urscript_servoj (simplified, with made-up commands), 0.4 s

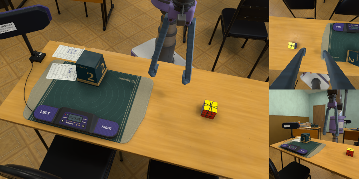R joints 46 48 96 1 34 7, 556 -543 174, 3 -2 -100, -81 -59 -1, 106. Torso joints 299. Camera 947 -1011 846, -48 36 -80, 59 81 1
servoj([0.8051, 0.8339, 1.6792, 0.0121, 0.5937, 0.1226])
rq_move(113)
set_torso([0.299])

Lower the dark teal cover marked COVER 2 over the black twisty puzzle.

servoj([0.9348, 0.8194, 1.7047, 0.0046, 0.5980, 0.0070])
rq_move(101)
